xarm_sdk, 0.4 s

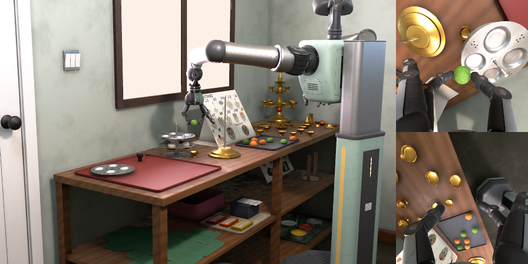R 489 -383 199, -1 0 -100, -100 0 1, 69, tips 0 -44 145, 23 101 131, 0 43 147, -23 101 131. L 512 446 165, 10 -6 -99, 50 87 -1, 30, tips 0 25 145, 23 -91 139, 0 -23 146, -23 -87 140. Base. Camera -1413 1855 532, 79 -59 -17, -60 -80 0
right.set_servo_cartesian([488.6, -382.7, 198.8, 179.5, 0.1, -89.7])
right.set_gripper_position(464)
right.move_thumb(0.0, -43.9, 145.1)
right.move_index(23.0, 100.8, 130.8)
right.move_middle(0.0, 42.6, 146.6)
right.move_ring(-23.0, 100.7, 130.9)
left.set_servo_cartesian([512.0, 445.8, 165.2, -179.6, 6.6, 150.0])
left.set_gripper_position(203)
left.move_thumb(0.0, 25.2, 144.8)
left.move_index(23.0, -90.5, 139.0)
left.move_middle(0.0, -22.5, 146.4)
left.move_ring(-23.0, -86.6, 140.5)
base.move(0.0, 0.0, 0.0)

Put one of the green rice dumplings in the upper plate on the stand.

right.set_servo_cartesian([488.7, -382.2, 200.0, 179.6, 0.1, -89.7])
right.set_gripper_position(468)
right.move_thumb(0.0, -44.3, 145.1)
right.move_index(23.0, 103.7, 128.0)
right.move_middle(0.0, 42.9, 146.7)
right.move_ring(-23.0, 102.8, 128.9)
left.set_servo_cartesian([489.7, 533.6, 138.3, -179.8, 6.7, 154.6])
left.set_gripper_position(105)
left.move_thumb(0.0, 21.7, 144.0)
left.move_index(23.0, -94.0, 136.3)
left.move_middle(0.0, -17.8, 145.0)
left.move_ring(-23.0, -86.2, 140.7)
